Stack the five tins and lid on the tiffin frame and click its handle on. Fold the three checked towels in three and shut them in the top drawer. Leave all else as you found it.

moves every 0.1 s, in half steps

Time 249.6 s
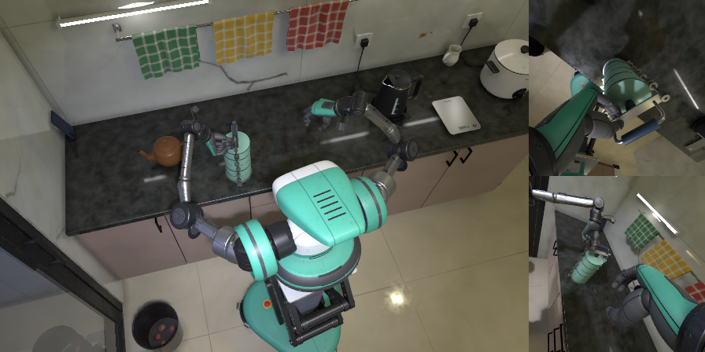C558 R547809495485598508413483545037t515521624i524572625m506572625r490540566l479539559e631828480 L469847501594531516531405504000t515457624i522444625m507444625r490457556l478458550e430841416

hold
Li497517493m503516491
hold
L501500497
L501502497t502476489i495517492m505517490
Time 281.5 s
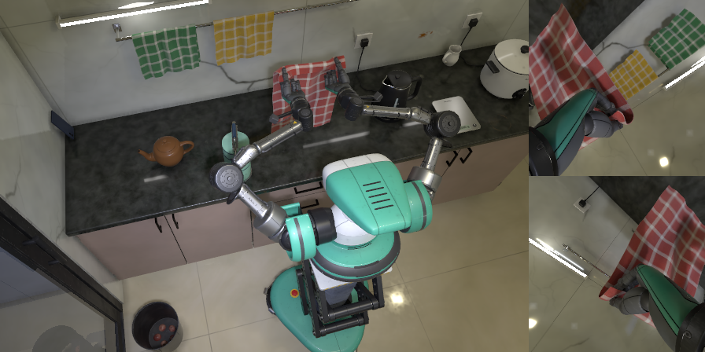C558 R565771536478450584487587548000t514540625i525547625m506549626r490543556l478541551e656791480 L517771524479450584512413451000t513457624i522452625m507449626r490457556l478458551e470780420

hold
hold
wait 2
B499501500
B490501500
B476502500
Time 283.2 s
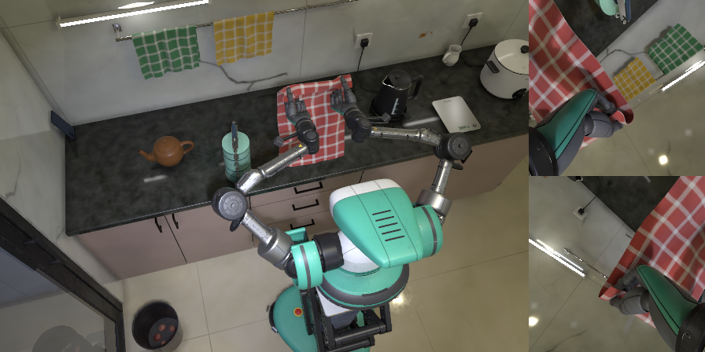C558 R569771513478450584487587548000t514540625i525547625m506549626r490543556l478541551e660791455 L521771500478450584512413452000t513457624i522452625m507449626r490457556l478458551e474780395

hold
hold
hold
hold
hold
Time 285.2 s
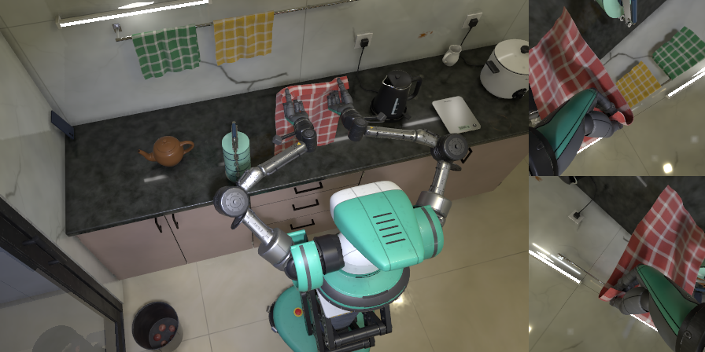C558 R567781520477455586489589544000t514540625i525547625m506549626r490543556l478541551e658795458 L520781508478455586512411456000t513457624i522452625m507449626r490457556l478458551e475782401

R495542539492500497500 L493542539492500497500
R495544539492500497500 L493542539492500497500
R494542537493500499500 L495542539493500499500
R493544535493500499500 L494544537493500499500e511508521
R495548530492500497500 L495548530492502497500
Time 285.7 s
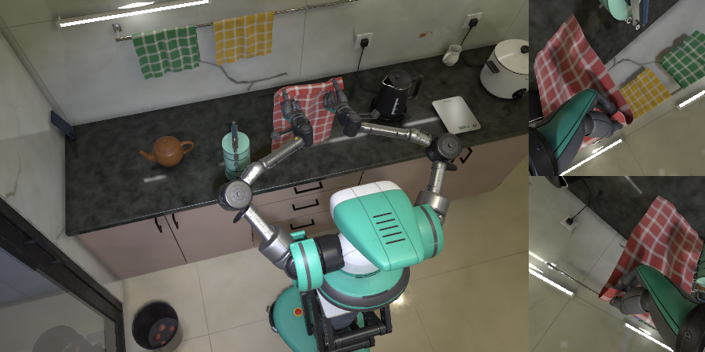C558 R566793531477461589490592538000t514540625i525547625m506549626r490543556l478541551e656800460 L518793519477461589510408462000t513457624i522452625m507449626r490457556l478458551e478786408

R497552520489500497500 L497550520489500497500
R498554510487500498500 L499554512487500496500
R499554503487500496500e499508503 L500554504487500496500m498515492
R501556502487500496500e499508503 L500558500485500497500
R499556498485500497500e499508503 L499556498486500498500
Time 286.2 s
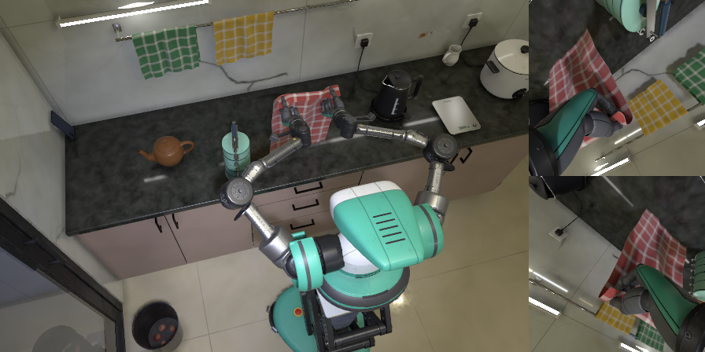C558 R565808534476472593493596527000t514540625i525547625m506549626r490543556l478541551e655803462 L517808522476472593507404473000t512457624i522452625m506450626r490457556l478458551e478790411

R503554492485500497500e505512502 L503552492487500498500
R505550479487500496500 L504552482487500496500
R509542466487500498500 L508542467487500496500
R511534456487500498500 L511534456487500498500
R512532453489500497500 L511532452489500497500e491496487
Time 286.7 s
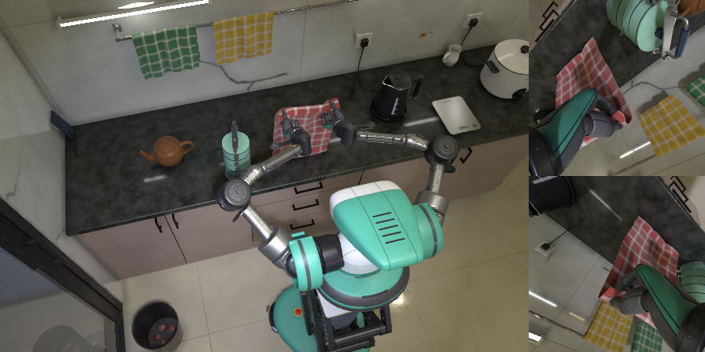C558 R567821528475484596496599515000t514540625i525547625m506549626r490543556l478541551e657806462 L519821516475484596504401485000t512458624i522452625m506450625r490457556l478458551e476792410

R512534453489500497500 L512534453489500497500
R511538456489500497500 L512536458489500497500
R511538460490500498500 L511540460489500497500
R511540460490500498500 L511540460489500497500
R510540459487502498500 L510540459488500499500
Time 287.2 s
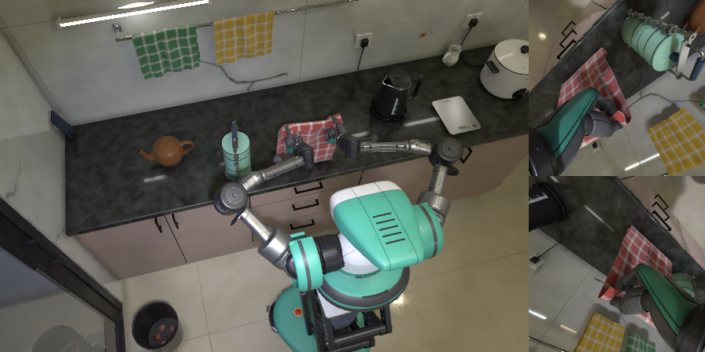C558 R570832516474494596498600506000t514540625i525547625m506549626r490543556l478541551e661809461 L522832504475494597501400494000t512458624i522452625m506450625r490457556l478458551e473793408

R510540459487502498500 L510540459488500499500
R510538459489500497500 L508540460489500497500
R510538459489500497500 L510540459489500497500
R511538460489500497500 L510540459490498498500
R508536464490500498500 L508536464490498498500e500498500
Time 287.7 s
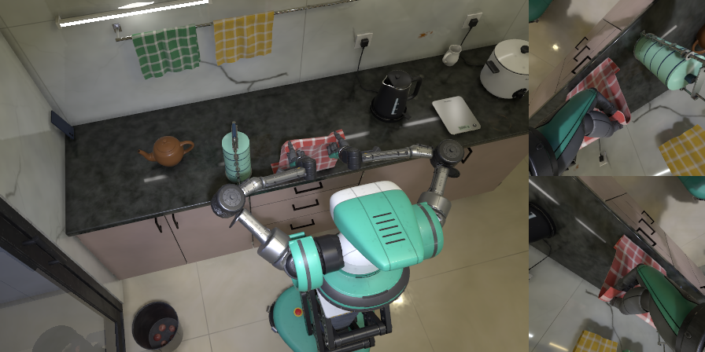C558 R573843505475504597501600496000t514540625i525547625m506549626r490543556l478541551e663811460 L525843493475504597499400504000t512458625i522452625m506450625r490457556l478458551e471795407

R508532469492500497500 L508530469492500497500
R507526474495500498500 L507524474493500499500
R505520479495500498500 L503520480495500498500
R503512485 L504514487495500498500
R503508492497502499500 L503508492
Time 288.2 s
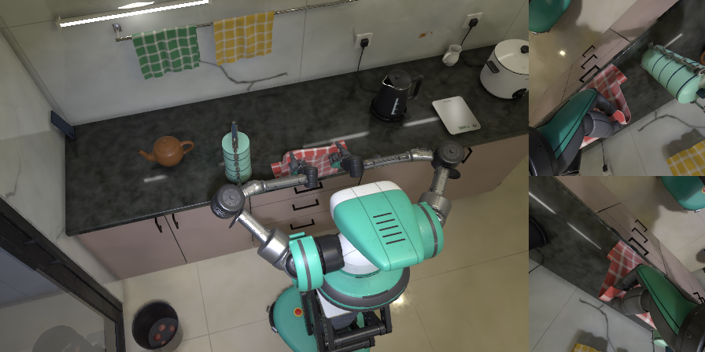C558 R574849498475510596503600491000t514540625i525547625m506549626r490543556l478541551e664813460 L526849486475510596497401510000t512458625i522452625m506450625r490457556l478458551e471795407

hold
R499500498
hold
L499500498
hold
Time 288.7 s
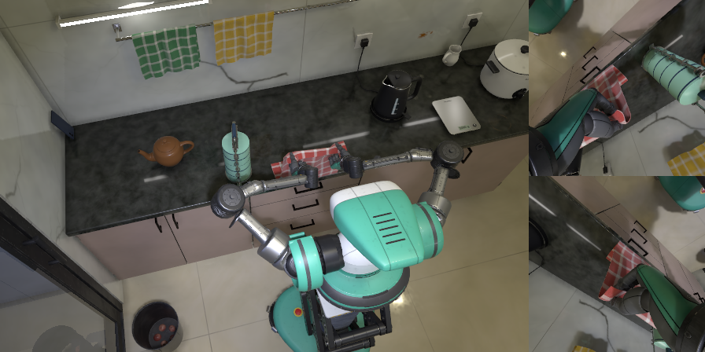C558 R574850498476511596503599490000t514540625i525547625m506549626r490543556l478541551e664813460 L527850486475511596497401510000t512458625i522452625m506450625r490457556l478458551e471795407

hold
hold
L499498498
hold
hold
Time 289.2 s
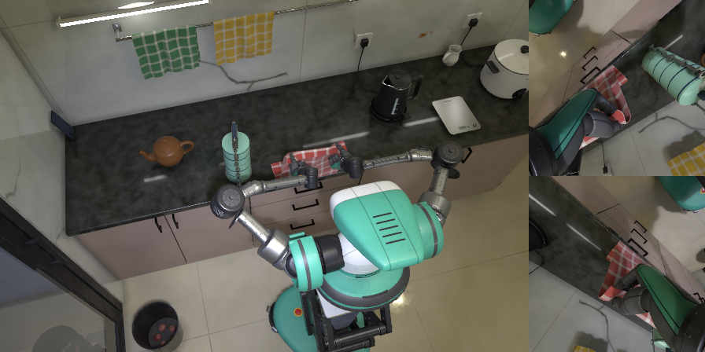C558 R574850498476511596503599490000t514540625i525547625m506549626r490543556l478541551e664813460 L526850485475511596497401510000t512458625i522452625m506450625r490457556l478458551e471795407

L500500500
hold
hold
R499500503 L500502504
R497504508498500501500 L498504510
R496508518497498499500 L495508516497500499500
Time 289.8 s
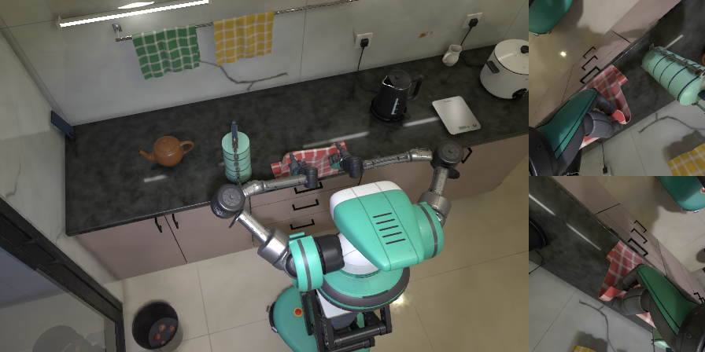C558 R574850499476511596503599489000t514540625i525547625m506549626r490543556l478541551e664813461 L526850487475511596497401510000t512458625i522452625m506450625r490457556l478458551e471796407

R494510523496498500500e496494500 L494510523
R493514531496500500500e490498503 L493514531495500498500
R492516536495500498500 L492516536495500498500
R491522539492500497500 L491522539493500499500
R491520539493500499500 L491522539493500499500
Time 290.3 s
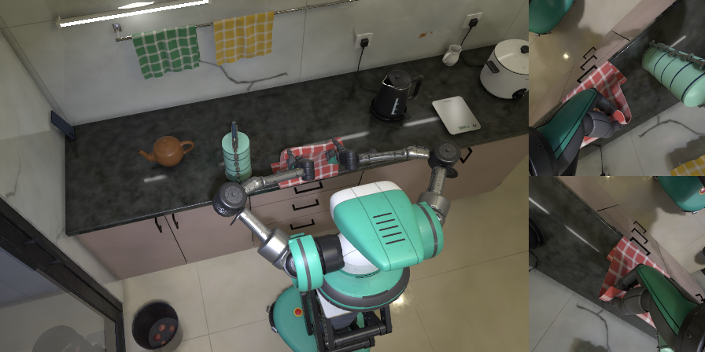C558 R572855507475516596504599485000t514540625i525547625m506549626r490543556l478541551e661814462 L524855495475515596496401515000t512458625i522452625m506450625r490457556l478458551e473798411

R492526536493500499500 L492524536492502497500
R492528533493498499500 L492526533492502497500
R492528531492498497500 L492528533492500497500
R492530531492500497500 L492532531492500497500
R493532531490500498500 L493532531492500497500
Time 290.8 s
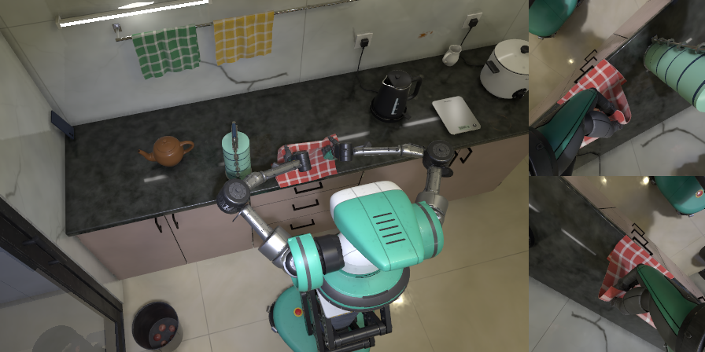C558 R570863516476523594506597478000t514540625i525547625m506549626r490543556l478541551e657817464 L522863504476523594494403522000t512458625i522452625m506450625r490457556l478458551e475802415

R492534529490500498500 L493532531490500498500
R492532529492500497500 L493532531490500498500
R492532531492500497500 L492532529492500497500e513510516
R492532531490500498500 L491532530491500496500
R492532529490500498500 L492532531489502497500
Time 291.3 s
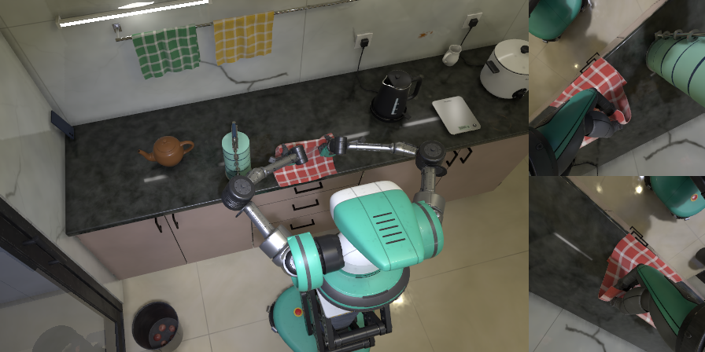C558 R567872525476532592508595469000t514540625i525547625m506549626r490543556l478541551e652820465 L520872512476531592492405530000t512458625i522452625m506450625r490457556l478458551e479805420

R492532529490498498500 L493534531490502498500
R492532529490498498500t504530486 L492532529490500498500
R494528528492500497500 L493528526492500497500
R494524523492500497500 L494524523492500497500
R494520519 L496520518495500498500
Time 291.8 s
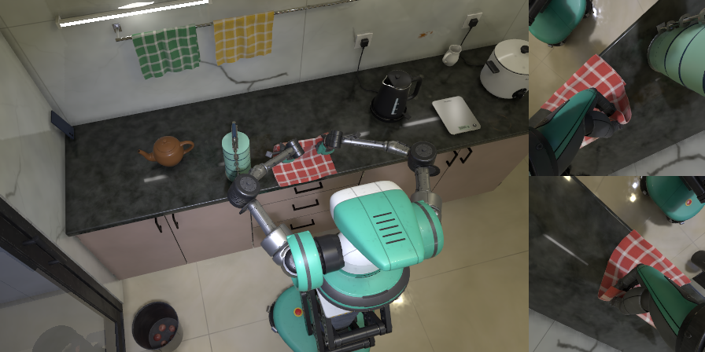C558 R565881532477540589510592461000t514540625i525547625m506549626r490543556l478541551e646824467 L518881520477539589490408538000t512458625i522452625m506450625r490457556l478458551e483811425

R496514513496500500500 L497516515495500498500
R498510510 L498512510
R498506505497500499500 L498506505
R499502503 L499502503
hold
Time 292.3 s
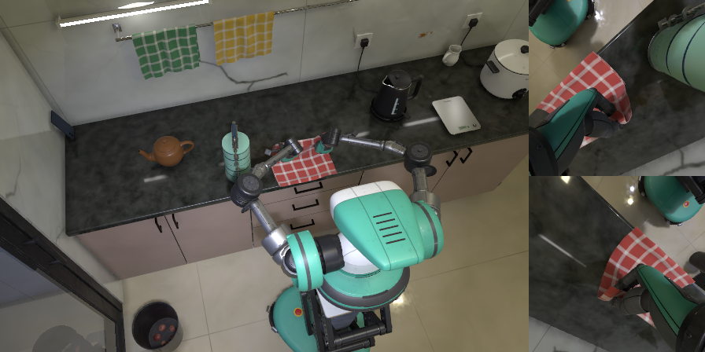C558 R565884535477542588511591459000t514540625i525547625m506549626r490543556l478541551e643825467 L517884523477542588489409540000t512458625i522452625m506450625r490457556l478458551e485813427

hold
hold
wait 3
R500502496 L500500496497500499500
R503504492498500501500 L501504493
R505510488497500499500 L502508487496500500500
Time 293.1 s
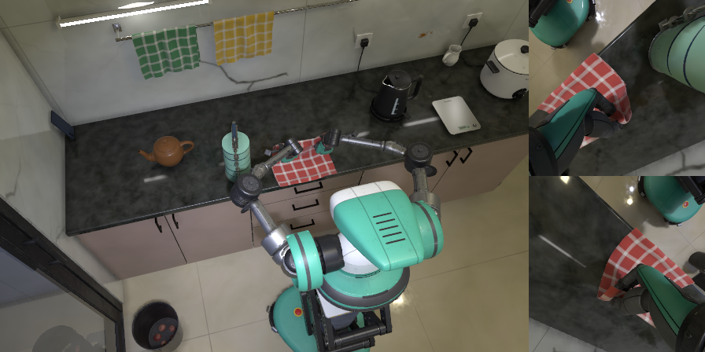C558 R565884534477543587510590458000t514540625i525547625m506549626r490543556l478541551e644826467 L517884522477543588489410541000t512458625i522452625m506450625r490457556l478458551e485813427

R505512484495500498500 L504512482496500500500
R506514477495502498500e506496499 L506512477493500499500
R506514472493502499500 L506514472492500497500
R508514469492500497500 L507514469492500497500e492496493
R510514468492500497500 L508514467492500497500e492494493
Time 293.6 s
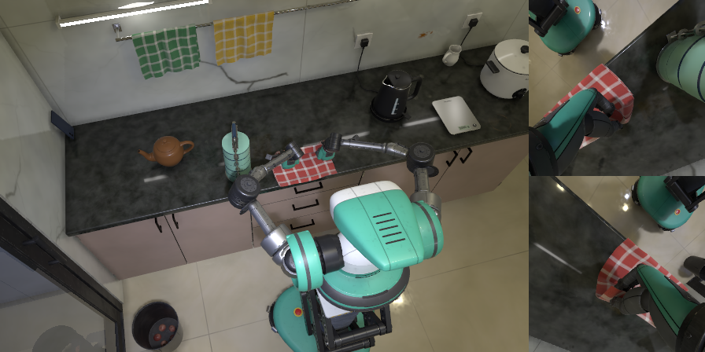C558 R567888527478548585512588453000t514540625i525547625m506549626r490543556l478541551e646826467 L519888515478549585488413547000t512458625i522452625m506450625r490457556l478458551e483813426

R509514466493500499500 L509512466492500497500
R508516467492500497500 L509514466492500497500
R507516469492500497500 L508516469493500499500
R508520471492500497500 L507520469493500499500
R509522473492500497500 L506522472492500497500
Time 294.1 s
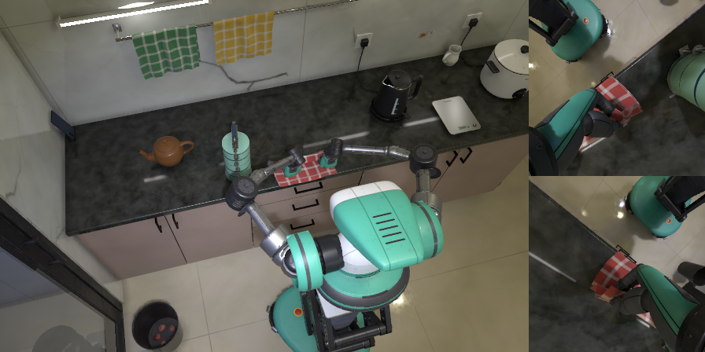C558 R569893518479554581514584447000t514540625i525547625m506549626r490543556l478541551e648827466 L521893506479555581486416553000t512458625i522452625m506450625r490457556l478458551e481814424

R507524474492500497500 L507524474492500497500
R507526474493500499500 L506526477492500497500
R505526475493500499500 L506526477493500499500
R506526477492500497500 L508528476493500499500
R507528478492500497500 L506528477492500497500
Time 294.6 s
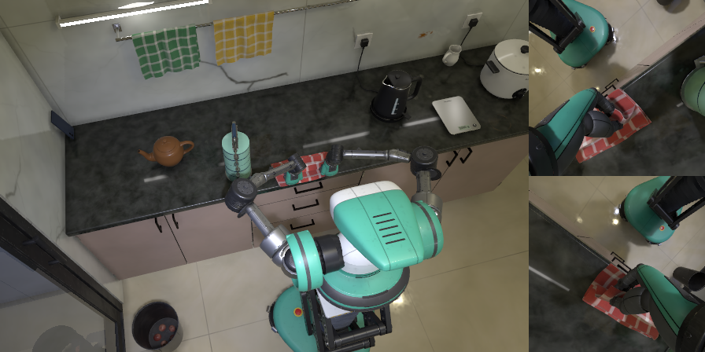C558 R571901512480560577515580442000t514540625i525547625m506549626r490543556l478541551e650830466 L523901499480560577485420559000t512458625i522452625m506450625r490457556l478458551e480816424

R504526482493500499500 L503526480492500497500e500504500
R503524485495500498500 L503522485493500499500
R502518487496500500500 L503518489
R502516490496500500500 L502518490496500500500
R502510495 L502510495
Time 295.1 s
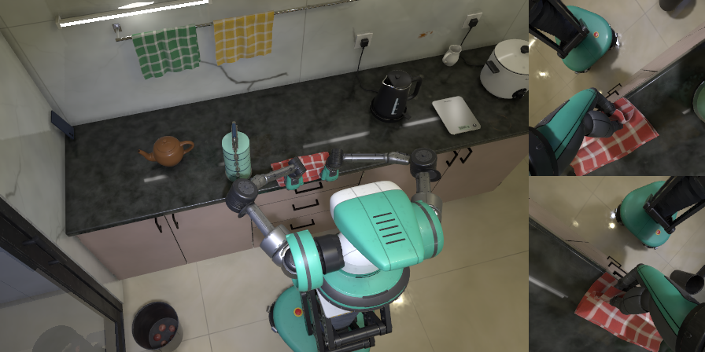C558 R572906508481564574515577438000t514540625i525547625m506549626r490543556l478541551e650832466 L524906496481564574484423562000t512458625i522452625m506450625r490457556l478458551e481818424

R501506497 L503506496
R501502497 L501502497499500498500
hold
hold
hold
R499494503 L499496503
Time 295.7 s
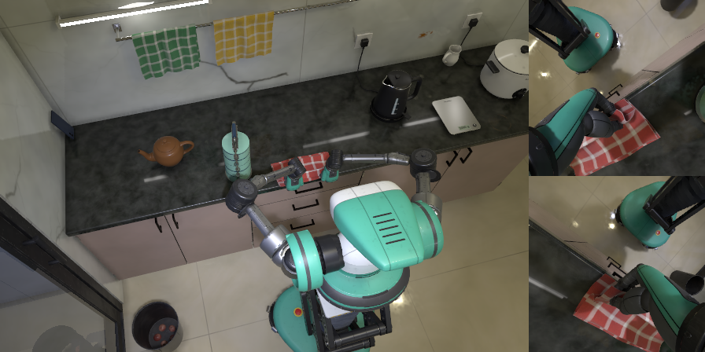C558 R572907508481564574516577438000t514540625i525547625m506549626r490543556l478541551e650833466 L524907495481565574484424563000t512458625i522452625m506450625r490457556l478458551e480819424

R499490507502500499500 L498490505503500501500
R498482510 L498482510
R498476513504500500500 L498476513505500502500
R496468518505500502500e501478502 L496468518508500503500
R495462521508500503500 L495462521508500503500
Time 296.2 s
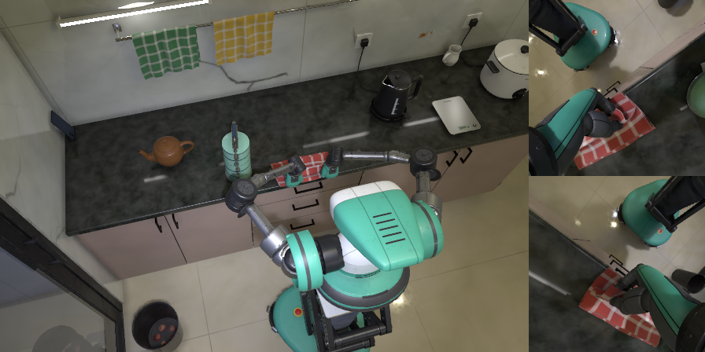C558 R571902511480562576515579440000t514540625i525547625m506549626r490543556l478541551e650830466 L523902498480561576485421559000t512458625i522452625m506450625r490457556l478458551e480817424

R492458524508500503500 L495460525508500503500
R494460528507500501500 L492460529508500503500
R492464533510500502500 L492464531508500503500
R492470536510500502500 L492470536510500502500
R488472538511500503500 L491474539511500503500e509488504
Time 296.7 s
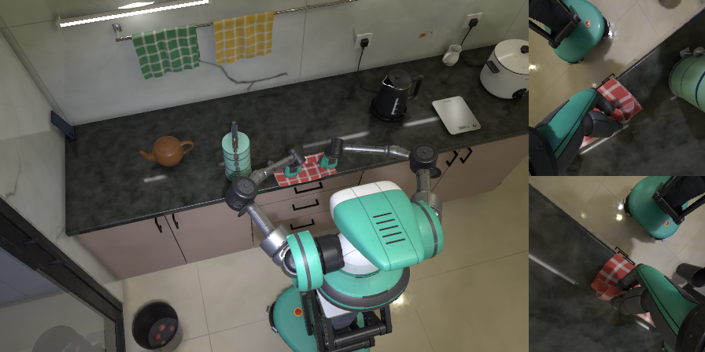C558 R569892519480555581514583447000t514541625i525547625m506549626r490543556l478541551e648826466 L521892507479555581486416553000t512458625i522452625m506450625r490457556l478458551e481814424

R489474540511500503500 L489474540511500503500
R490476541511500503500 L490476541511500503500
R491480543511500503500 L491480543511500503500
R487488545510500502500 L489490544510500502500
R487498545510500502500 L487498545510500502500
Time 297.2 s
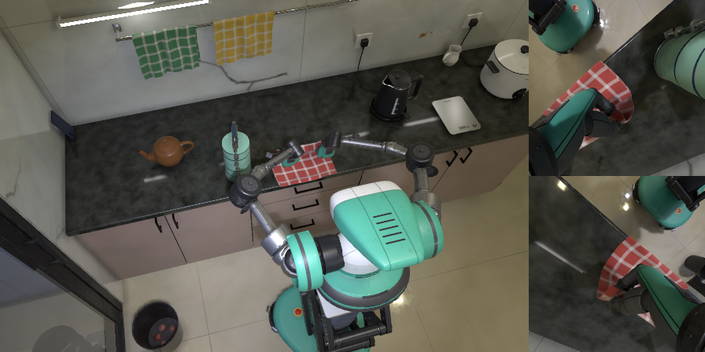C558 R566886531478547586512588455000t514541625i525547625m506549626r490543556l478541551e644825467 L518886518477546586489411545000t512458625i522452625m506450625r490457556l478458551e484813426

R490504541508500503500 L490504541
R492506536505500502500 L492506536505500502500
R494510528504500500500 L494508528
R494512519 L496512518
R497510511 L497512511
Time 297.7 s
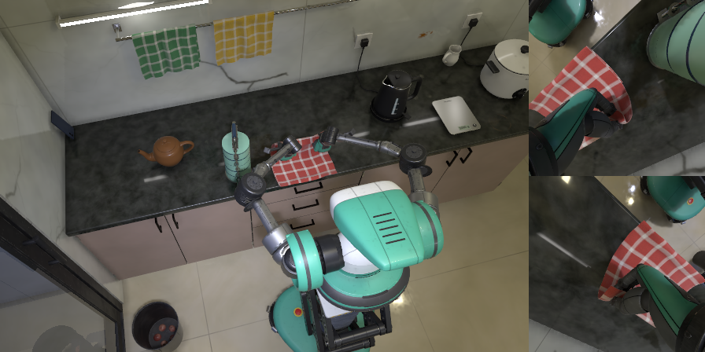C558 R564889540478543588511590459000t514541625i525547625m506549626r490543556l478541551e639828468 L516889527477543587490410541000t512458625i522452625m506450625r490457556l478458551e488817430

R498506505 L498506505
L499502503
R501500502
hold
hold
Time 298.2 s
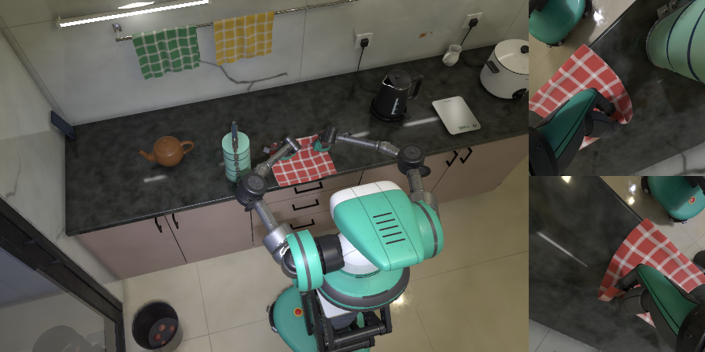C558 R563890541478542588511591459000t514541625i525547625m506549626r490543556l478541551e638828468 L516890528477543588490410541000t512458625i522452625m506450625r490457556l478458551e489818430

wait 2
R502500495 L502500495
R503500489498500501500 L503500489
R505500484 L502500483499500498500e494490497
R506500477497500499500 L504502478497502499500
R507502469496500500500e515490499 L508502471497502499500
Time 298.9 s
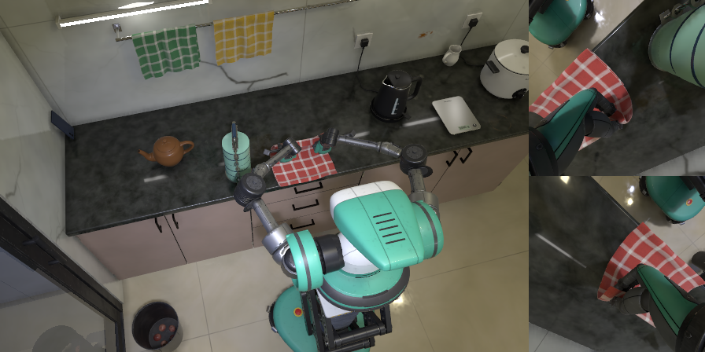C558 R564890537478544587511590458000t514541625i525547625m506549626r490543556l478541551e640828468 L516890525478543587489410542000t512458625i522452625m506450625r490457556l478458551e487816429

R508504464493500499500 L509504466495500498500
R510506463493498499500 L509506461492500497500
R511508460493500499500 L509508461492500497500
R509508461492500497500 L509506461493500499500
R509508461492500497500 L510506463493500499500
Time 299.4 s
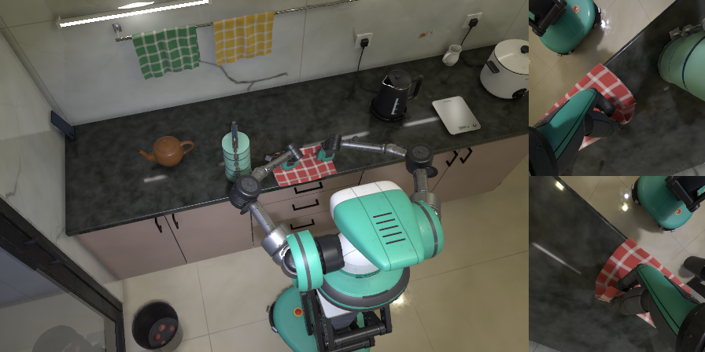C558 R567892527478549584512587452000t514541625i525547625m506549626r490543556l478541551e645827467 L519892515479549585488413547000t512458625i522452625m506450625r490457556l478458551e483815426

R509510461492500497500 L507510462492500497500
R509512461492500497500 L510512463492500497500
R509516466492500497500 L509516466492500497500
R508520469492500497500 L508520467492500497500e496498497
R508522469492500497500 L506524468492500497500
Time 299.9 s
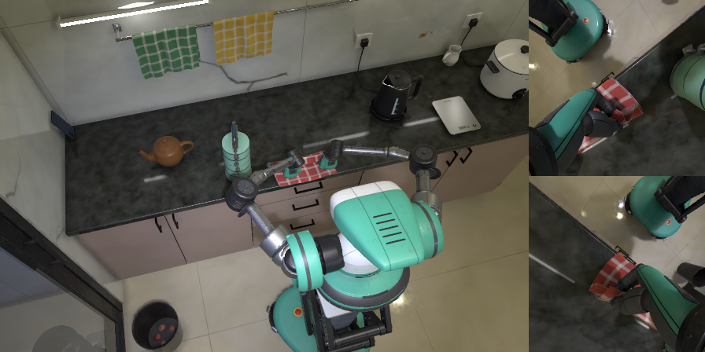C558 R569896518479555581514583446000t514541625i525547625m506549626r490543556l478541551e649828466 L521896505480555581486416553000t512458625i522452625m506450625r490457556l478458551e481815424

R508524469490500498500 L508524469491500500500
R508526471490500498500 L508526471490498498500
R506526472492500497500 L509528473492500497500
R506526477492500497500 L506526477492500497500
R504524482 L504524482493500499500
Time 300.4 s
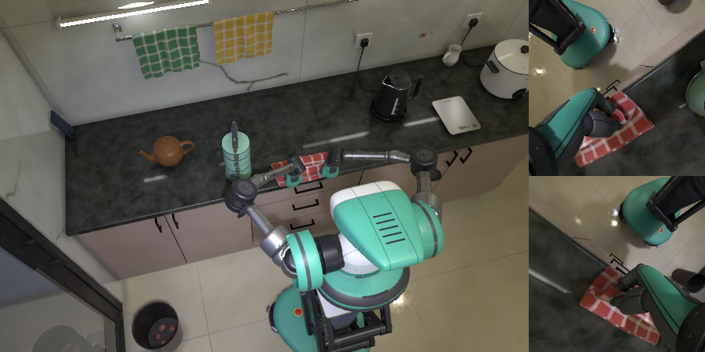C558 R571903510480562576516579440000t514541625i525547625m506549626r490543556l478541551e650831466 L524903498481561577485421559000t512458625i522452625m506450625r490457556l478458551e480817424

R504520487496500500500 L502520487495500498500
R502516487496500500500e498500501 L503516489
R503510492 L503510492497500499500
R500506496497500499500 L501508493
hold
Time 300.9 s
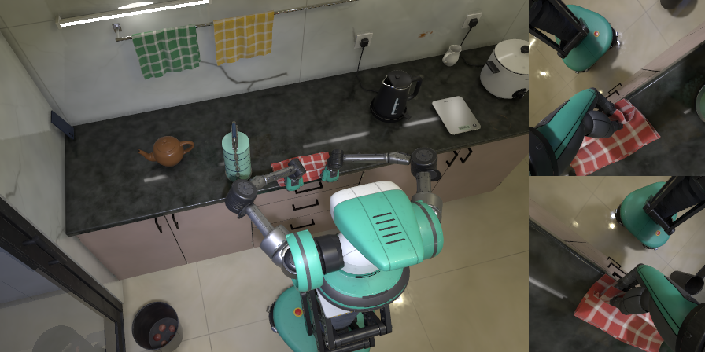C558 R572907507480564574516577438000t514541625i525547625m506549626r490543556l478541551e650832466 L524907495481564575484423562000t512458625i522452625m506450625r490457556l478458551e480819424

R499500498
hold
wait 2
R499496503502500499500 L499494503
R498490505503500501500 L498488505501500502500
R498482510503500501500 L498482510503500501500
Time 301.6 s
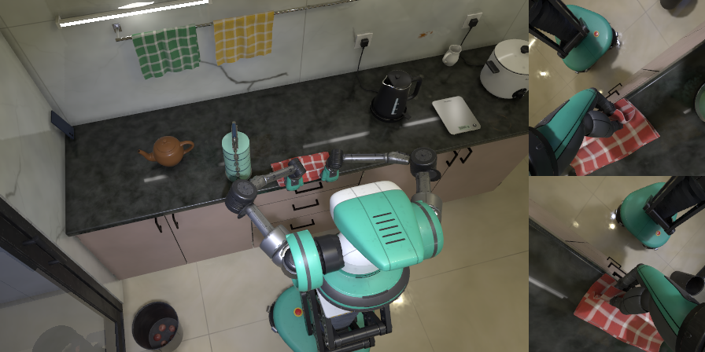C558 R572906508480564574516577438000t514541625i525547625m506549626r490543556l478541551e650832466 L524906496481564575484423562000t512458625i522452625m506450625r490457556l478458551e480819424

R498476513504500500500 L498476514504500500500
R496470518507500501500 L496470518505500502500
R493464522507500501500 L493464522506500503500
R495460525507502501500 L495460525506500503500e504478500
R493460526508502503500 L495460525507500501500e504476500
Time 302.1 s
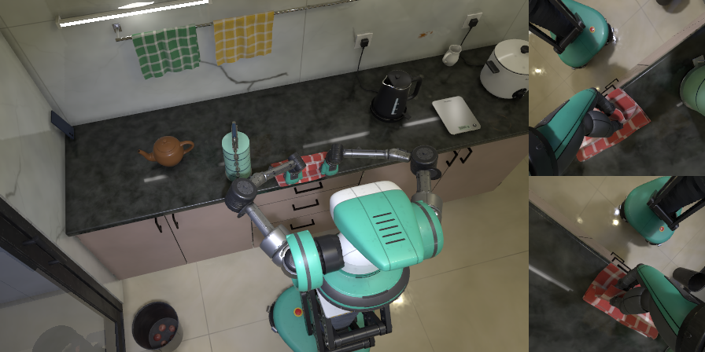C558 R571898513480560578515580442000t514541625i525547625m506549626r490543556l478541551e649828466 L523898501480559578486420558000t512458625i522452625m506450625r490457556l478458551e480815424

R492464531508500503500 L493464531508500503500e505486502
R491472534510500502500 L491470534508500503500e506492503
R491474539511500503500 L491472539510500502500
R489476540511500503500 L489476540510500502500
R490476541510500502500 L490478541511500503500
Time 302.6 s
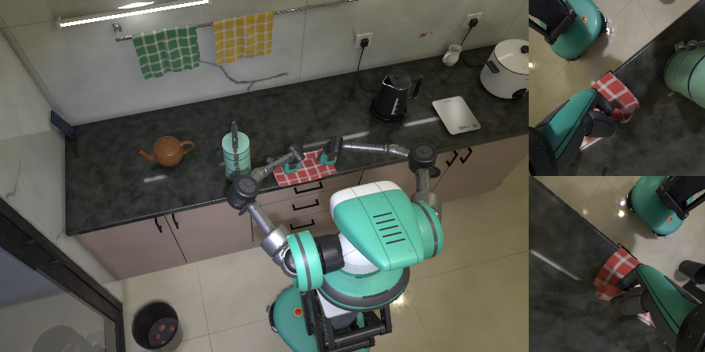C558 R568890523479552583513585450000t514541625i525547625m506549626r490543556l478541551e647826467 L520890511479553582487415551000t512458625i522452625m506450625r490457556l478458551e482813425

R490478541510500502500 L490478541511500503500
R488484542510500502500 L491484543510500502500
R489494544508500503500 L489494544508500503500
R490504546508500503500 L489504544508500503500
R490510546 L489510544
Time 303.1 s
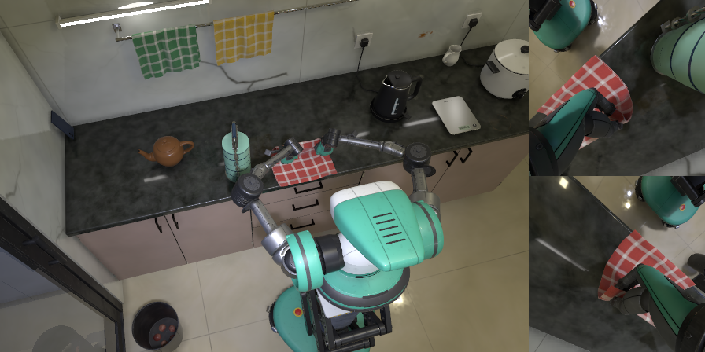C558 R565887535478545587511589456000t514541625i525547625m506549626r490543556l478541551e642826467 L517887523478545586489411544000t512458625i522452625m506450625r490457556l478458551e486815428

R489514544505498502500 L489514544505500502500
R489518540505498502500 L490520541
R490522532 L491522534503500501500
R493524526 L493524526
R496522518 L496522518
